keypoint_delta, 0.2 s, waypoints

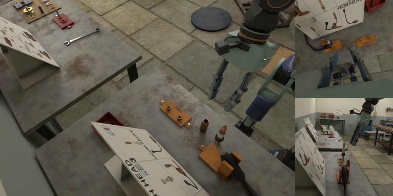R 173 492 330, -21 94 -26, -63 7 77, 48. Camera 699, -7 82 57, 100 8 0

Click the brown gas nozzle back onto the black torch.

R508536530495490484484490474
